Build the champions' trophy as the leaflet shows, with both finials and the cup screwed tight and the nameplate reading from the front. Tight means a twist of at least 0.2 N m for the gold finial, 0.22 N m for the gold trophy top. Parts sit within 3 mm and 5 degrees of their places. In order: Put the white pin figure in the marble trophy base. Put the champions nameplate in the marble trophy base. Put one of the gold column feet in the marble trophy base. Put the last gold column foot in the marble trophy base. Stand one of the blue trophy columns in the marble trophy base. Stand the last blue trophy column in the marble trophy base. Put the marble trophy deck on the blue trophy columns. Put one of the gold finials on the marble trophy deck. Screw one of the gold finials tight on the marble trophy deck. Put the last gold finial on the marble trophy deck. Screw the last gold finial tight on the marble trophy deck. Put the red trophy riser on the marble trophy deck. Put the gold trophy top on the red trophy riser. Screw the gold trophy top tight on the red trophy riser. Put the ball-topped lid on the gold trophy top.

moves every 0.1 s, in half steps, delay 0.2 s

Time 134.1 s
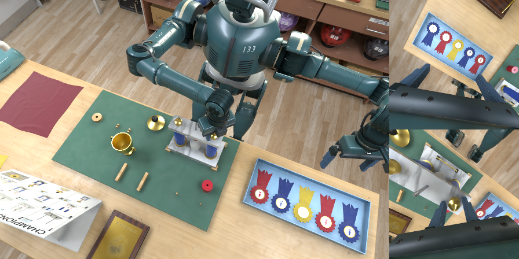C564 R517693342499600499593501538037e458645388 L613676308498598480400500508110e659660366

R499500498500576500500
R499500498500598500500
R499500498500608500500
R499500498500610500500e503476508
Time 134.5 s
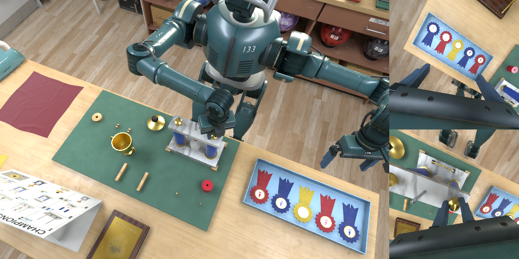C564 R517693343499600500599501511026e458644388 L613676308498598480400500508110e659660366

R499500498500610500500
R499500498498610501500
R497500499498610501500
R497500499500610500500
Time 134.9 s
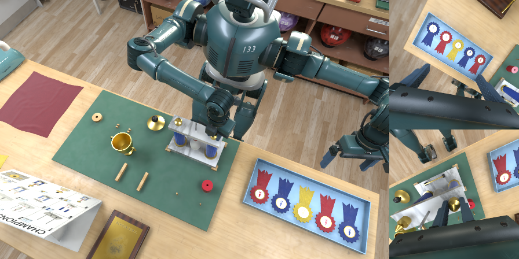C564 R517693343499600500577500436026e459640389 L613676308498598480400500508110e659660366

R497500499500610500500
R497500499500610500500e508472509
R497500499498610501500
R498500501498610501500
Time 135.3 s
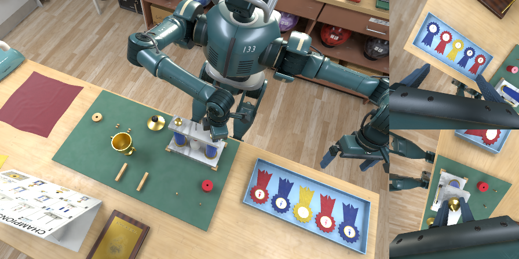C564 R517693342499600500515500401026e460637390 L613676308498598480400500508110e659660366

R498500501500610500500
R498500501500608500500
R498500501500608500500
R498500501500610500500e516470511
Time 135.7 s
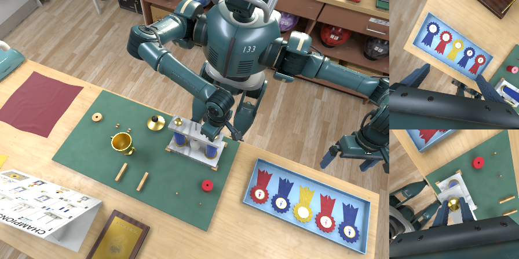C564 R517693342499600499438499422026e462631392 L613676308498598480400500508110e659660366

R498500501500610500500
R500500500500608500500
R500500500500608500500
R500500500500610500500
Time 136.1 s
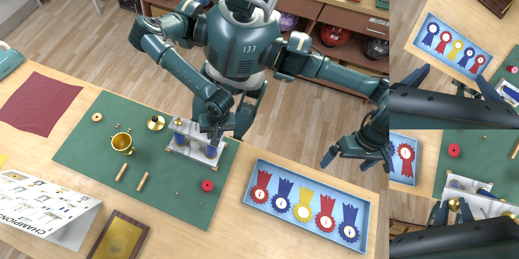C564 R517693342499600499400499502026e465626394 L613676308498598480400500508110e659660366

R500500500500610500500
R500500500500608500500e529470515
R500500500500608500500
R500500500500604500500
